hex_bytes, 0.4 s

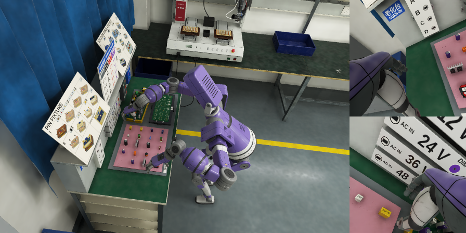R -253 1383 1230, 0 100 0, -99 0 11, 48, tips 15 15 124, 24 78 125, 7 79 125, -10 41 66. L -27 1283 779, 0 100 0, 98 0 19, 96, tips 15 12 123, 21 -106 124, 4 -106 125, -13 -107 122. Base. Camera 1480, 4 73 68, 100 -6 0

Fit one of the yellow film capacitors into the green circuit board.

8EC7AF9B1800800800A8A8008358008007A98007FF7A8800800800800800800800800800800000800800800800800800800800800800800800800800800
